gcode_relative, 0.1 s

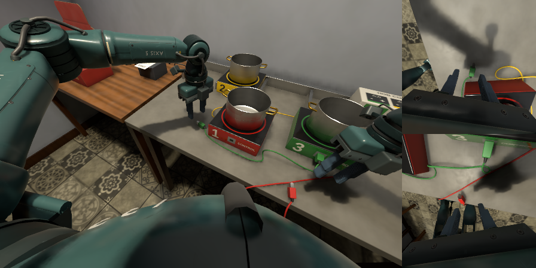R 324 -250 110, -12 21 -97, 2 -98 -21, 42. L 518 115 77, -1 0 -100, 79 -61 -1, 45. Base. Head 11 49. Camera 106 15 437, 65 13 -75, 20 -98 0

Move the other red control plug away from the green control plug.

T1 G91 G1 X-1.7 Y9.2 Z-6.3 A-3.3 B2.4 C-1.1 S41.8
